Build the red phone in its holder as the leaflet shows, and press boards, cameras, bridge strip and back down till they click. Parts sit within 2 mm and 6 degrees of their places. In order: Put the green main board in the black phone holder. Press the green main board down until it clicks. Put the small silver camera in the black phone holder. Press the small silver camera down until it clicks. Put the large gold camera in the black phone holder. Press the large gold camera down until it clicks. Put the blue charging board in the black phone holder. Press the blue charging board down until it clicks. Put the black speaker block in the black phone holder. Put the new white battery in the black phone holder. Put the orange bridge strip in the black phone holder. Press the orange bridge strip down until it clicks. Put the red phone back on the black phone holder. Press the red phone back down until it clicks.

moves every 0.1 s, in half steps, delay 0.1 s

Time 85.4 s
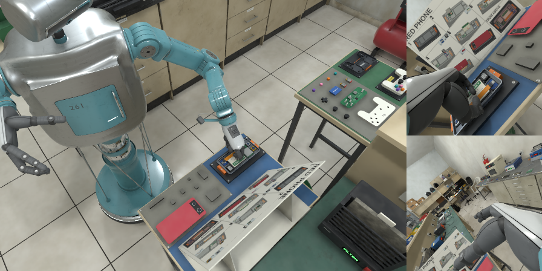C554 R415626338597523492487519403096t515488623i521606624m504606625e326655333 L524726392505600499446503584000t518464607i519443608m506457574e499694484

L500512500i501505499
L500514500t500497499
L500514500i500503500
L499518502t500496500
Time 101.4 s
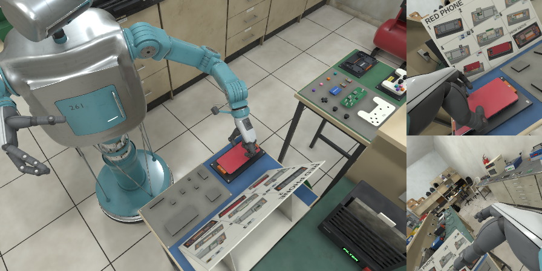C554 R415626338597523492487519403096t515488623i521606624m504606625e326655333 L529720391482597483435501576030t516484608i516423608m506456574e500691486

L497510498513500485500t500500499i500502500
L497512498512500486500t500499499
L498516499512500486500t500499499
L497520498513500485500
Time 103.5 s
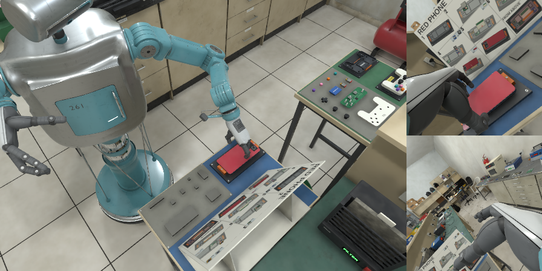C554 R415626338597523492487519403096t515488623i521606624m504606625e326655333 L526717394501600499435501576051t515498621i515409623m506456574e504688483

L466448537
L471460534t500498500
L476468527
L487484515
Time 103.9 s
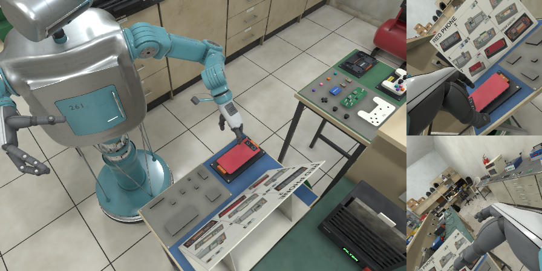C554 R415626338597523492487519403096t515488623i521606624m504606625e326655333 L520706401502600498435503576048t515496624i515411625m506456574e503686489

L497496505
hold
hold
hold
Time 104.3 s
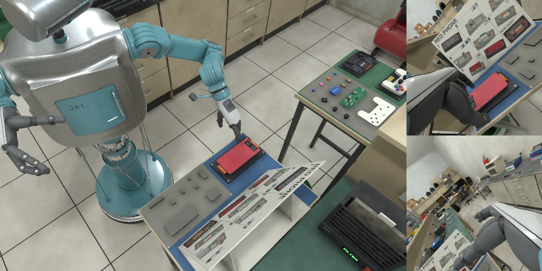C554 R415626338597523492487519403096t515488623i521606624m504606625e326655333 L519705403501600498435502576048t515496623i515411625m506456574e502686490

hold
L500500500
hold
hold
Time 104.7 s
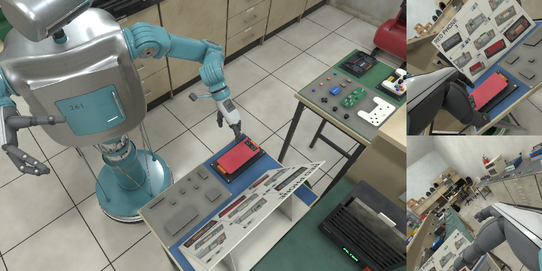C554 R415626338597523492487519403096t515488623i521606624m504606625e326655333 L519705403501600498435502576048t515496623i515411625m506456574e502686489

done
